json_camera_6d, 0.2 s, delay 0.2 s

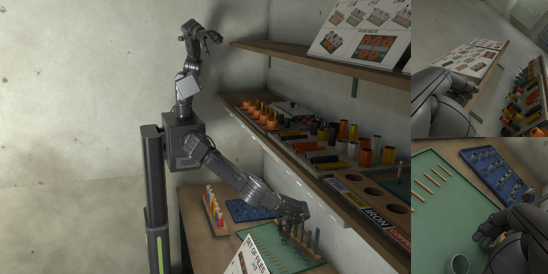R 369 457 1619, 2 95 32, -33 -29 90, 42, tips 13 12 104, 20 66 105, 6 66 105, -8 33 55, -17 32 50. L 30 -379 1491, 43 89 -16, -36 34 87, 81, tips 13 10 103, 18 -89 104, 3 -90 105, -11 -90 102, -24 -88 86. Base. Camera 1816, -2 -95 -32
{"right": {"position": [0.369, 0.457, 1.619], "rotation": [-0.945, 0.120, -0.305, -0.327, -0.293, 0.898], "gripper": 0.042, "thumb": [0.013, 0.012, 0.104], "index": [0.020, 0.066, 0.105], "middle": [0.006, 0.066, 0.105], "ring": [-0.008, 0.033, 0.055], "little": [-0.017, 0.032, 0.050]}, "left": {"position": [0.030, -0.379, 1.491], "rotation": [-0.825, 0.318, -0.467, -0.361, 0.338, 0.869], "gripper": 0.081, "thumb": [0.013, 0.010, 0.103], "index": [0.018, -0.089, 0.104], "middle": [0.003, -0.090, 0.105], "ring": [-0.011, -0.090, 0.102], "little": [-0.024, -0.088, 0.086]}, "base": [0.000, 0.000, 0.000]}

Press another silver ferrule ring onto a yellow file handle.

{"right": {"position": [0.370, 0.487, 1.630], "rotation": [-0.945, 0.125, -0.303, -0.327, -0.292, 0.899], "gripper": 0.027, "thumb": [0.013, 0.019, 0.104], "index": [0.020, 0.058, 0.105], "middle": [0.006, 0.058, 0.105], "ring": [-0.008, 0.034, 0.055], "little": [-0.017, 0.032, 0.050]}, "left": {"position": [0.030, -0.379, 1.491], "rotation": [-0.825, 0.318, -0.467, -0.361, 0.340, 0.868], "gripper": 0.081, "thumb": [0.013, 0.010, 0.103], "index": [0.018, -0.089, 0.104], "middle": [0.003, -0.090, 0.105], "ring": [-0.011, -0.090, 0.102], "little": [-0.024, -0.088, 0.086]}, "base": [0.000, 0.000, 0.000]}
